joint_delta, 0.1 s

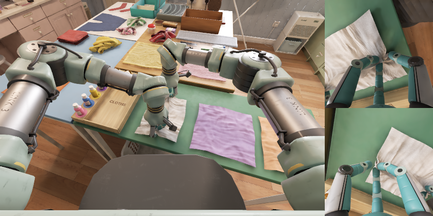R joints 86 10 -96 69 -125 97 48, 591 -31 42, 7 -2 -100, -95 29 -7, 13, tips 0 -26 147, 10 0 145, -5 -5 146. L joints 91 16 -109 111 -122 85 -125, 412 23 19, 2 0 -100, -95 30 -2, 18, tips 0 34 147, 8 -3 146, -8 -3 146. Torso joints 325. Base. Head 0 52. Camera 103 0 553, 62 0 -79, 0 -100 0

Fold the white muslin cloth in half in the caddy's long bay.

R500500500500500500500503t500500500i485498492m518497490 L509502506500516505491485i496501498m504501498 B500500500
